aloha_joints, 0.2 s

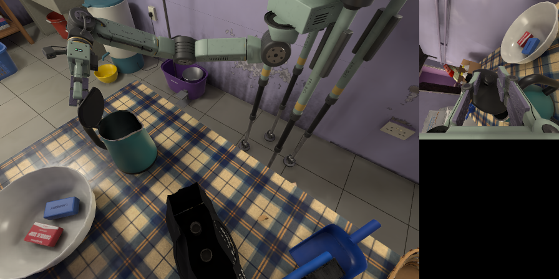R joints 34 80 -39 55 -71 84 11, 926 30 285, 28 90 -33, 33 -41 -85, 34. Torso joints 596. Camera 777 558 675, -24 -51 -82, -90 43 0
[0.593, 1.395, -0.678, 0.954, -1.232, 1.464, 0.190, 0.28, 0.596]

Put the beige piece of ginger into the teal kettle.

[0.613, 1.456, -0.666, 0.877, -1.209, 1.533, 0.175, 0.36, 0.596]
